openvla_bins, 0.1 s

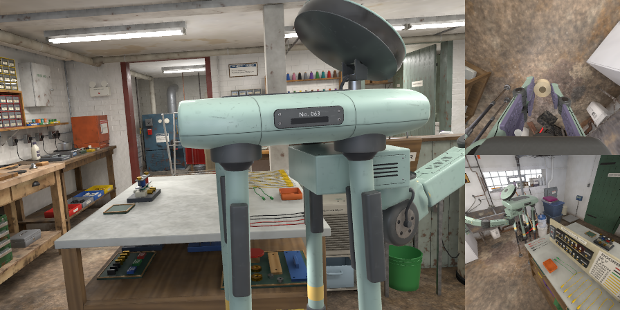R 936 150 760, 6 99 13, 50 9 -86, 29. Base. Camera 1316, -6 -99 -13

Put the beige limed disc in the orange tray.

128 128 128 128 128 128 55 134 124 134
